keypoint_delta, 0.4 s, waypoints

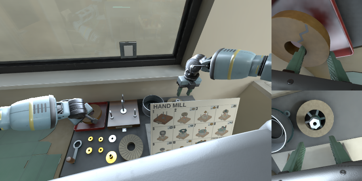R 292 474 447, 1 100 -2, 100 -1 10, 51. L -309 570 340, -25 91 34, -63 11 -77, 45. Base. Head -12 45. Camera 1436, 0 71 71, 100 0 0

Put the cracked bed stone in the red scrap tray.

R500500499 L499508503511499514493501492 B500500500 E501500
